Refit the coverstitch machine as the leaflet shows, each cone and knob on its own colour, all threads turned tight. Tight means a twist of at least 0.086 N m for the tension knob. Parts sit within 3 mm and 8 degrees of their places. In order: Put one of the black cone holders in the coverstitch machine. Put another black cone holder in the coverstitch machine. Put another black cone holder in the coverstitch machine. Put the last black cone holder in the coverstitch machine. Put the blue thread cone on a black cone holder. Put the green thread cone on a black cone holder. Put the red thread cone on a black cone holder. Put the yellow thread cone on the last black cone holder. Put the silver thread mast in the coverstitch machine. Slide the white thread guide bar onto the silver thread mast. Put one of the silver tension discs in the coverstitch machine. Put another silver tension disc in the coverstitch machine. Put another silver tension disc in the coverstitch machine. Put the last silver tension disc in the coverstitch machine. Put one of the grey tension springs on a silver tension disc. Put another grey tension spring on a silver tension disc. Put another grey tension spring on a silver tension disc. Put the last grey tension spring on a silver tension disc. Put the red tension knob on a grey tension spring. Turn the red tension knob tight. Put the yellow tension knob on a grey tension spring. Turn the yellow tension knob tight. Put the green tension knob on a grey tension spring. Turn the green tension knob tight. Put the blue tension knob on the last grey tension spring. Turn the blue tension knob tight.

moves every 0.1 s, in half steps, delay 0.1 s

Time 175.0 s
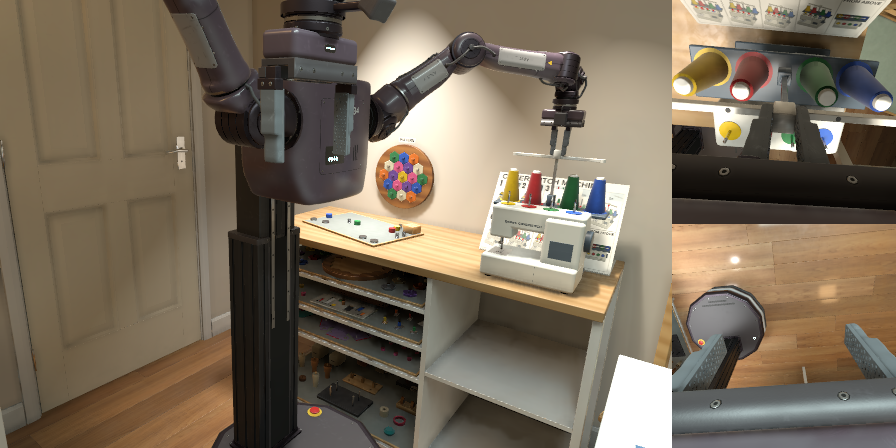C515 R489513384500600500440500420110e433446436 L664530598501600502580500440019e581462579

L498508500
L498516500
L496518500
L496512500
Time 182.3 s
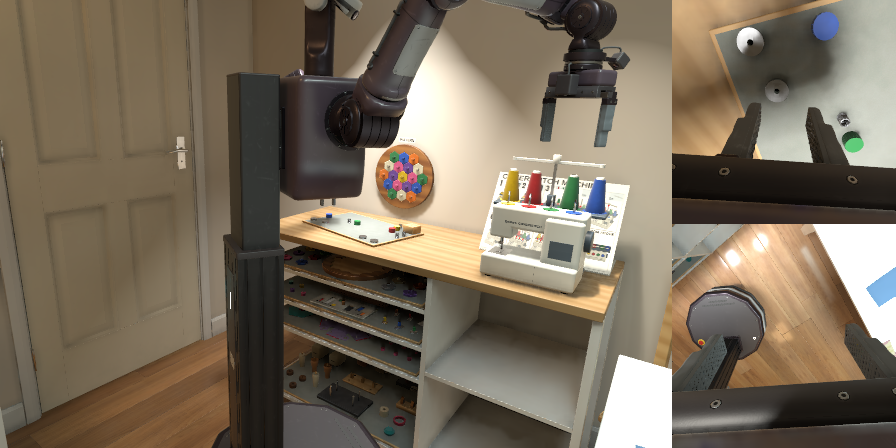C515 R609513473500600500541500409110e537446449 L490606716500600500593500537041e462486662

L489542493
L493526493
hold
L498500498500500500500
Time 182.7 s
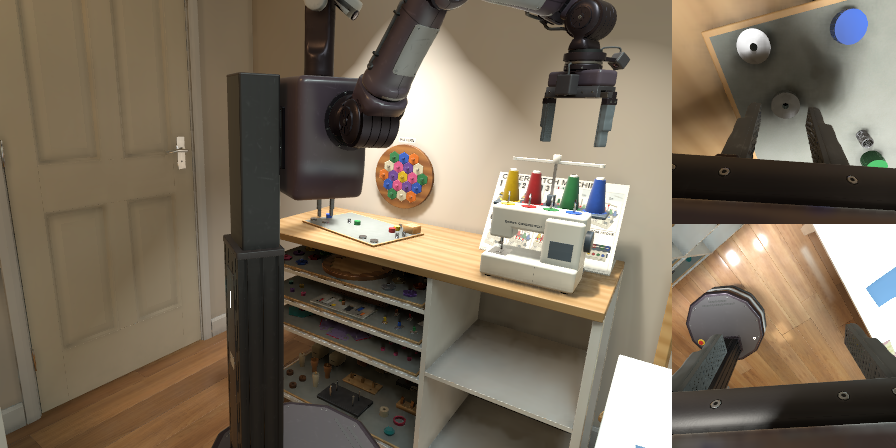C515 R609513473500600500541500409110e537446449 L489611715500600500593500537041e462490663

hold
hold
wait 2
L500508496
L502520496
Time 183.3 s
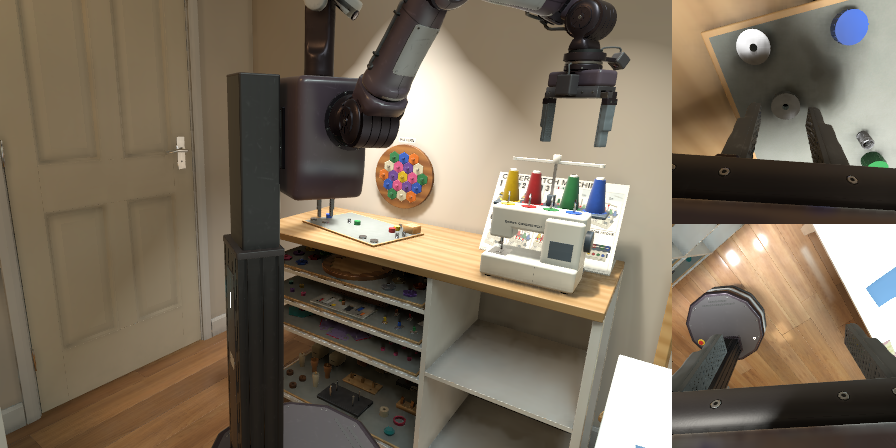C515 R609513473500600500541500409110e537446449 L489611716500600500593500537041e463491663

L502524496
L500520498
L498514498
L500508498
